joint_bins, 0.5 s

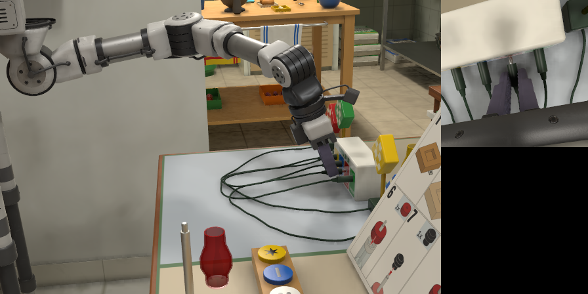R joints 4 99 97 74 97 77 113, 782 -419 49, 33 -8 -94, -23 -97 0, 11. Torso joints 544. Camera 283 -1351 496, 26 90 -35, 95 -30 -5

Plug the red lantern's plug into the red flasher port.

134 126 129 111 127 127 139 1 128
